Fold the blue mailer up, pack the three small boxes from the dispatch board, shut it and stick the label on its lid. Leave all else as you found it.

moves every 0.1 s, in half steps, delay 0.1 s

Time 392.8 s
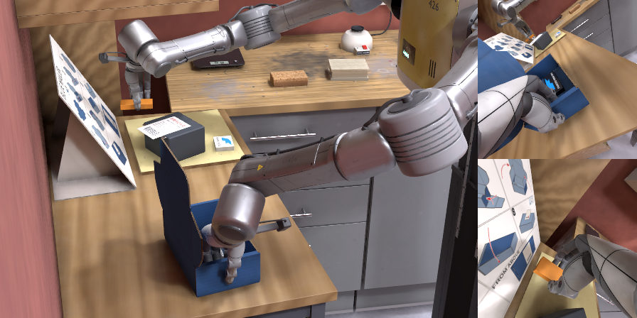C529 R426699698499600500484500599031t515527634i525573635m507574635r488574632e506655721 L489722537500600500536500407003t517458633i525438635m506438634r489438631e562621487

R548488417499462497500t502524493e499492506 Lt493471487
R547496409498462499500t502524493e492482502 Lt493471486
R548498408498460499500t502524493e485462503 Lt493471486
R550498409499460497500t502524493r500495498e478448499 Lt493471486
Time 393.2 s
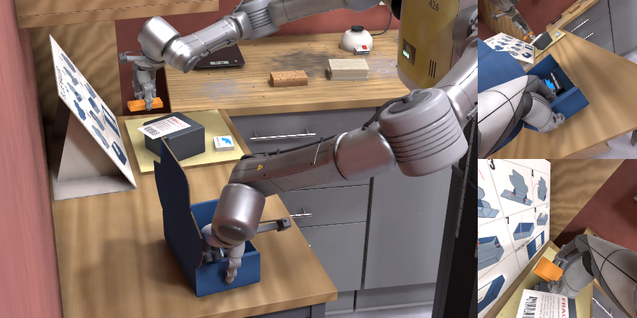C529 R437696677499600501454499589031t515527634i525573635m507574635r488574632e505651724 L489722537500600500536500407003t517458633i525439635m506438634r489438631e562621487

R550498409499460497500t502524493e472442489 Lt493471486r500505498
R550498409498462499500t501523494i498486497m499495499r500496499e471444482 Lt493471486
R550498409498462499500t501523494r500497499e476466473 Lt493471487
R550498409499460497500t502524493e481492467 Lt493471487r500504498
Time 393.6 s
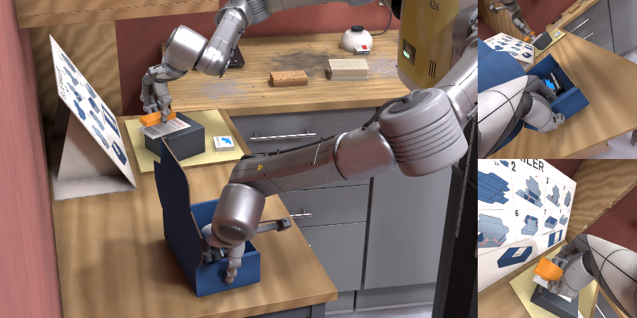C529 R447696658499600501431498572031t515527634i525573636m506574635r488574631e500640721 L489722537500600500536500407003t517458633i525439635m506438634r489438631e562621487

R550500409499460497500t501524493i499486496e484506462 Lt493471486
R550498409498460499500t501524493e485508460 Lt493471486
R550498409498460499500t501524493e484506457 Lt493471486
R550500409498462499500t501524493 Lt493471486
